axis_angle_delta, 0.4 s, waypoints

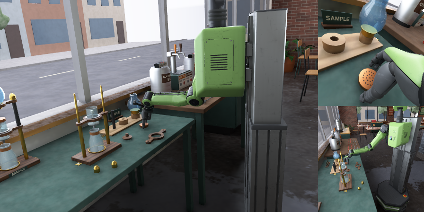R 519 -522 20, 20 4 -98, 19 -98 0, 76, tips 15 1 125, 24 92 125, 6 93 125, -10 40 66. Base. Camera 31 1014 595, 23 -93 -28, -97 -22 -7

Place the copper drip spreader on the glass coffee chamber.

position: 0.0 0.0 0.0; gripper: 6.2; thumb: 0.0 0.7 0.0; index: 0.0 -0.9 0.0; middle: 0.0 -0.9 0.0; ring: 0.0 0.0 0.0
base: 0.0 0.0 0.0
